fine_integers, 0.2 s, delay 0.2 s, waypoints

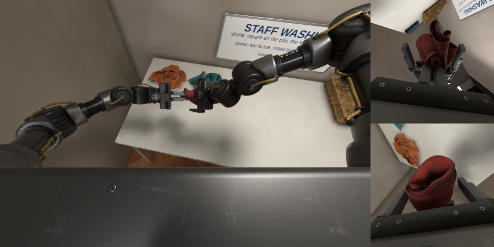R 522 -34 289, 50 50 -71, -82 0 -57, 110. L 506 -10 311, 0 -100 -5, 68 -4 73, 9. Base. Head 0 63. Camera 114 0 818, 45 0 -89, 0 -100 0
52210,-3351,28943,-18031,15322,-784,11000,50607,-981,31070,15383,6011,-5719,889,0,0,0,-4,10989

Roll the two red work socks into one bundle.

52077,-3299,28910,-18032,15323,-770,7000,50547,-1017,31076,15369,6106,-5763,495,1,0,-2,-22,10985
